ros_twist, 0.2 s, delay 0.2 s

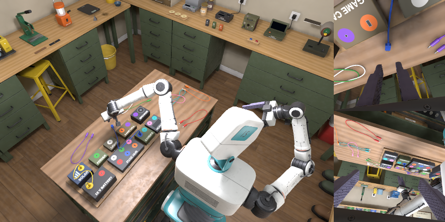R 382 21 381, -15 78 -61, -98 -19 0, 128. L 89 741 120, 15 44 -89, -95 32 0, 28. Base. Camera -456 -76 1325, 52 36 -77, 58 -82 1

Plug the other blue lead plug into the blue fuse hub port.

right_twist: {linear: {x: 0.000, y: 0.000, z: 0.000}, angular: {x: 0.00, y: 0.00, z: 0.00}}
right_gripper: {position: 0.128}
left_twist: {linear: {x: -0.003, y: 0.007, z: -0.009}, angular: {x: 0.04, y: -0.01, z: -0.01}}
left_gripper: {position: 0.028}
cmd_vel: {linear: {x: 0.000, y: 0.000}, angular: {z: 0.00}}
